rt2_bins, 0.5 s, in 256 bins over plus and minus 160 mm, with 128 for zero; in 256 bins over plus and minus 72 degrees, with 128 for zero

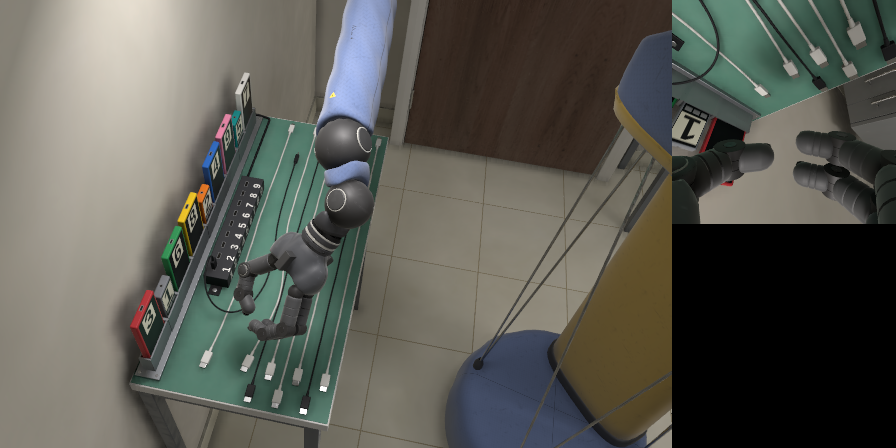R 774 -190 943, 70 12 -71, -20 98 -4, 17, tips 0 -20 159, 15 19 160, -15 19 160. Base. Camera 896 324 1889, -28 -54 -79, -91 41 4

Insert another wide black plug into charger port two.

0 125 144 126 82 132 175 226 128 128 128 128 128 128 128 128 128 128 128 128
